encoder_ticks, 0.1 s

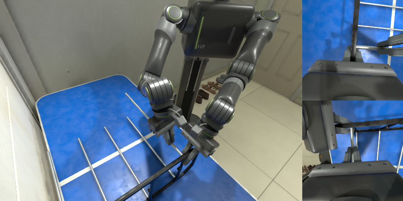R joints 43 20 83 38 -115 -20, 622 -243 186, 12 26 -96, 61 -78 -14, 7. L joints 69 -22 29 10 -67 -22, 673 -190 150, 28 -38 -88, -81 -59 0, 12. Torso joints 697. Camera 973 -331 666, -76 2 -65, -2 100 6
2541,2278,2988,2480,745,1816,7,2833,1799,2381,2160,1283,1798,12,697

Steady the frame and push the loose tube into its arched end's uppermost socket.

2540,2277,2993,2492,766,1814,0,2829,1792,2385,2172,1275,1784,0,697
